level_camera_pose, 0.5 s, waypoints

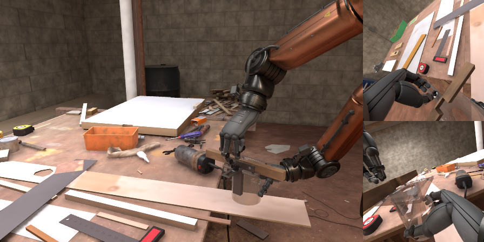R 167 359 604, -70 34 -62, -66 -1 75, 70, tips 14 -2 104, 17 81 105, 3 81 105, -11 79 102. L 119 253 559, 10 99 9, 77 -14 63, 11, tips 13 -28 105, 20 -51 106, 6 -51 106, -9 -34 55. Camera 1175, 0 28 96, 100 1 0
R542590401430534438434499575070t500500500i500500500m500500500r500500500 L530563390510599509577486563011t500500500i500500500m500500500r500500500

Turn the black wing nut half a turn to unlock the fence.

R542590401429534438434499575056t499538496i500476500m500489500r501494500 L530562390514599497597486478011
